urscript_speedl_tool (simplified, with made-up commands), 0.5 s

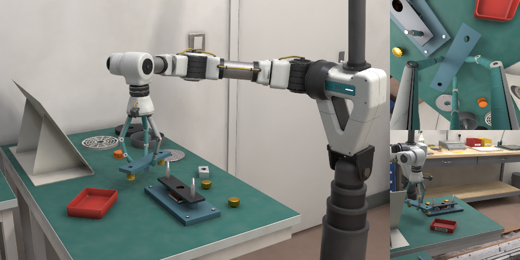R -163 527 1395, 2 100 -1, -82 2 58, 58, tips 0 -38 203, 31 17 200, -29 17 199. Camera 607, 0 30 95, 100 1 0

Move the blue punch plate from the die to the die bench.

speedl(in_tool([-0.001, 0.007, 0.063, 0.00, 0.00, 0.04]), a=5)
rq_move(192)
set_thumb([0.000, 0.000, 0.000])
set_index([0.000, 0.000, 0.000])
set_middle([0.000, 0.000, 0.000])
